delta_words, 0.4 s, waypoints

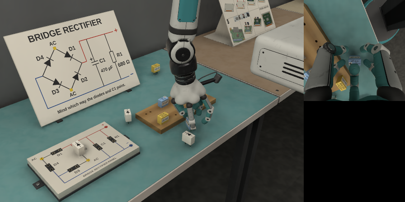R 133 589 838, 21 98 7, -60 18 -78, 45, tips 0 -37 146, 35 -11 147, 21 27 147, 12 -17 93, -33 -11 147. Camera 632, 0 53 85, 100 -1 0

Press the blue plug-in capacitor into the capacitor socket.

R near 1 tipaway 0 close 4t500501500i501500500m496495501r500500500l506502501
